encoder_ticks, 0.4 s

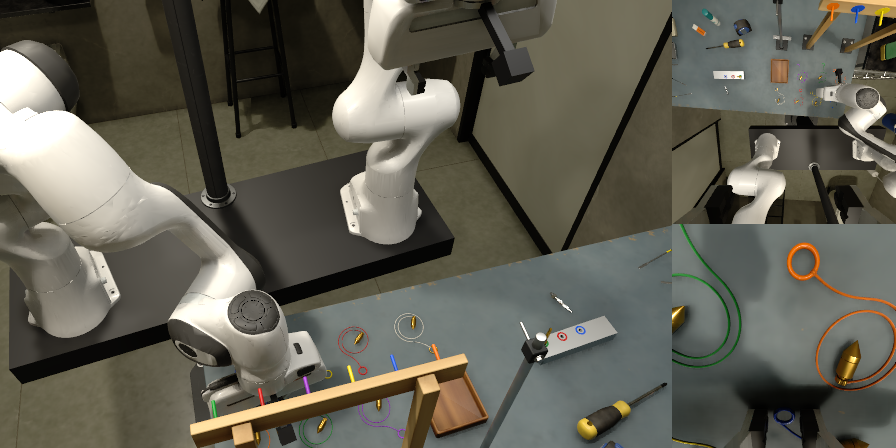R joints 22 19 17 136 -12 27 46, 445 -31 12, 0 0 -100, 5 -100 0, 25. L joints 7 -20 8 86 3 113 16, 422 239 598, 0 0 -100, 0 -100 0, 80. Camera 895 -75 970, -62 23 -75, 34 94 0
2300,2263,2242,3592,1911,2351,2574,25,2133,1825,2134,3030,2079,3335,2226,80

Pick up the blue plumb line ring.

2299,2262,2242,3594,1911,2351,2574,18,2133,1825,2134,3030,2079,3335,2226,80
